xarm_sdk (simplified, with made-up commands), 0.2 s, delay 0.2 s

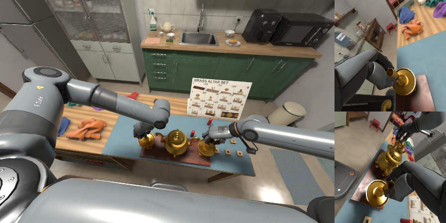R 376 -196 209, 0 -1 -100, 17 99 0, 23, tips 16 26 123, 25 64 125, 6 66 124, -14 43 56. L 384 166 208, -1 0 -100, 42 -91 -1, 23, tips 17 -26 124, 25 -67 125, 6 -64 125, -14 -43 56. Base. Camera 124 7 772, 60 7 -80, 11 -99 0
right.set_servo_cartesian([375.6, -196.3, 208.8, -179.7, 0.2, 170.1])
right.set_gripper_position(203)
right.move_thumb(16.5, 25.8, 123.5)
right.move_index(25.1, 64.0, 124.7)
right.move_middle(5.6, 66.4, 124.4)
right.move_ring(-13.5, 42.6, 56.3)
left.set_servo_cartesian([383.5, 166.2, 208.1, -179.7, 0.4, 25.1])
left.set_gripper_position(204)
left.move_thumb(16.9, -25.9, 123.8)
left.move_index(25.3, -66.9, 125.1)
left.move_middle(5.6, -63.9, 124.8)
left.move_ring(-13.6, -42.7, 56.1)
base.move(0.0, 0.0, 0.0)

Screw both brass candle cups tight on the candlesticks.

right.set_servo_cartesian([375.9, -196.0, 208.7, -179.8, 0.2, 173.7])
right.set_gripper_position(213)
right.move_thumb(16.4, 24.1, 123.4)
right.move_index(25.1, 65.1, 124.6)
right.move_middle(5.6, 67.5, 124.5)
right.move_ring(-13.4, 42.1, 56.3)
left.set_servo_cartesian([384.4, 167.6, 207.9, -179.2, 0.2, 28.8])
left.set_gripper_position(209)
left.move_thumb(16.9, -24.8, 123.6)
left.move_index(25.3, -68.1, 124.9)
left.move_middle(5.6, -65.0, 124.7)
left.move_ring(-13.5, -42.9, 55.8)
base.move(-0.1, 0.0, 0.0)
